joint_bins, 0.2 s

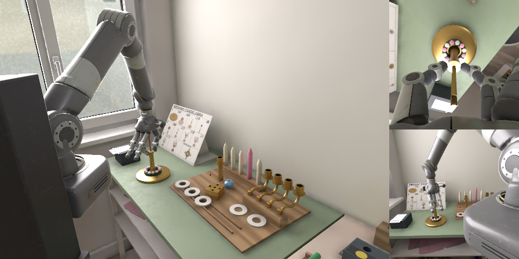R joints 19 44 20 99 -34 48 -157, 628 -37 903, 0 0 -100, -92 40 0, 28, tips 0 -27 176, 30 125 157, 0 25 178, -30 121 161. Torso joints 811. Base. Camera -497 -482 1405, 93 18 -33, 18 -98 -5

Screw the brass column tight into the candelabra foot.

123 128 122 128 133 126 151 18 128 144 120 128 124 131 128 106 114 128 122 133 128 128 128 128
